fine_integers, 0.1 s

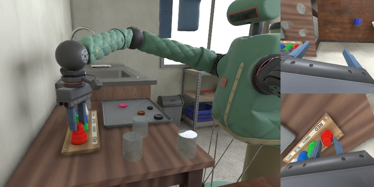R 782 255 75, 0 0 -100, 31 95 0, 38. L 559 522 334, 0 0 -100, 0 100 0, 110. Camera 622 776 301, -7 -97 -24, -100 6 1
78194,25468,7545,-4938,-31004,12,3799,55857,52201,33394,-5,-31397,19,11000

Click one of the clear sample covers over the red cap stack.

78141,25492,8010,-4951,-31013,-3,3799,55859,52199,33392,-8,-31391,30,11000
